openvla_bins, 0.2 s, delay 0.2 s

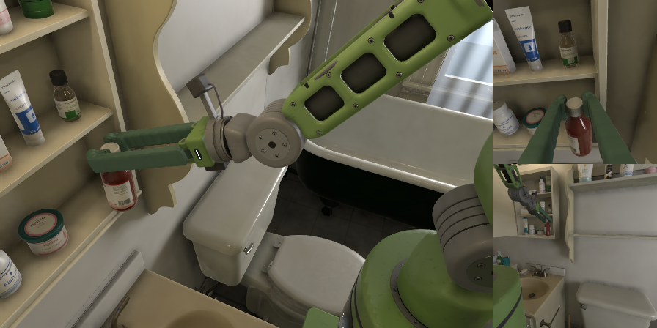R -240 -21 634, -90 7 43, 30 -62 73, 28. Camera 1779, 4 -75 -66

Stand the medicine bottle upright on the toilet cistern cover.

145 126 134 128 117 117 0
